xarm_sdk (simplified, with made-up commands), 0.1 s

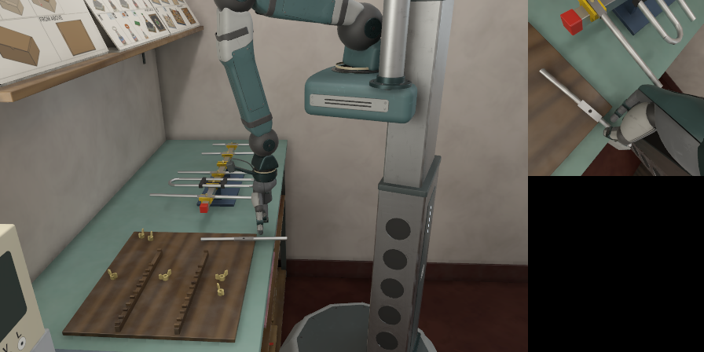R 236 243 40, -26 54 -80, 34 -72 -60, 6, tips 15 32 125, 15 62 126, 6 43 74. Base. Camera -258 1147 623, 43 -82 -39, -89 -46 -3
arm.set_servo_cartesian([236.2, 243.2, 40.0, -143.1, 0.1, 25.2])
arm.set_gripper_position(50)
arm.move_thumb(15.2, 31.9, 124.7)
arm.move_index(15.2, 61.8, 126.0)
arm.move_middle(6.5, 43.3, 74.4)
base.move(0.0, 0.0, 0.0)

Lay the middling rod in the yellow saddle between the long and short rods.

arm.set_servo_cartesian([236.8, 245.5, 28.9, -143.1, 0.1, 25.2])
arm.set_gripper_position(49)
arm.move_thumb(15.3, 32.0, 124.8)
arm.move_index(15.1, 61.7, 126.0)
arm.move_middle(6.3, 43.3, 73.7)
